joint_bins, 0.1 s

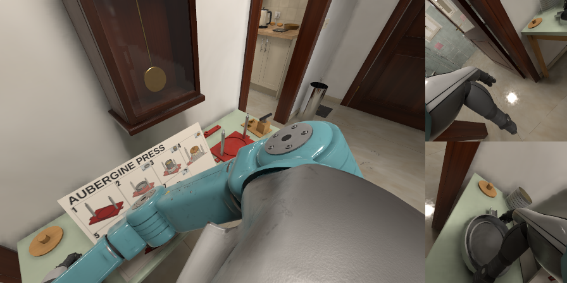R joints 56 -9 -84 66 14 -101 114, 471 40 21, 0 0 -100, 76 -65 0, 96, tips 16 -24 116, 21 117 118, 4 117 120. L joints 45 69 -36 70 96 -57 -39, 521 517 152, 0 0 -100, -90 43 0, 96, tips 15 12 123, 21 -106 124, 4 -106 125. Torso joints 294. Base. Head -63 42. Camera 111 -74 615, 34 -66 -67, -89 -45 0

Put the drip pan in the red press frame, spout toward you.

120 126 140 128 113 127 119 255 128 128 128 128 128 128 128 128 128 128 128 128 128 128 128 128 255 128 128 128 128 128 128 128 128 128 128 128 128 128 128 128
